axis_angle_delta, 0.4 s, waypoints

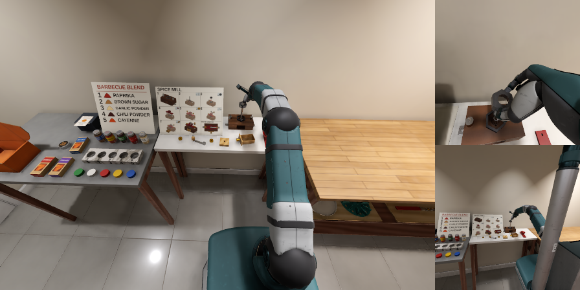R 855 11 182, 23 37 -90, 85 -53 0, 24, tips 15 20 124, 16 73 125, 7 44 63. Base. Head 0 49. Camera 18 173 747, 66 0 -75, 0 -100 0

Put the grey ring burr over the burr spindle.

position: -0.1 -0.2 -4.4; rotation: -0.02 1.00 -0.01 2.0; gripper: 0.9; thumb: 0.2 1.5 -0.3; index: 0.1 -1.5 -0.3; middle: 0.0 0.1 -0.1
head: 0.0 -0.1
